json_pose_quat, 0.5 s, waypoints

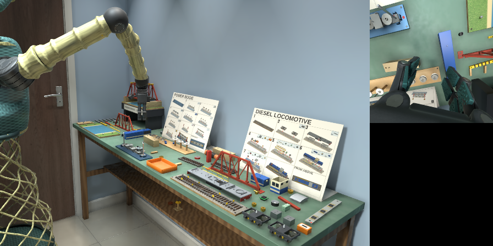R 717 -379 148, -1 0 -100, 69 72 0, 64. Base. Camera -559 -1681 529, 78 59 -22, 61 -79 3
{"arm": {"position": [0.717, -0.379, 0.148], "rotation": [0.004, -0.371, -0.929, 0.001], "gripper": 0.064}, "base": [0.000, 0.000, 0.000]}

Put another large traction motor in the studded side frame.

{"arm": {"position": [0.855, -0.372, 0.144], "rotation": [0.001, -0.032, -0.999, -0.003]}}
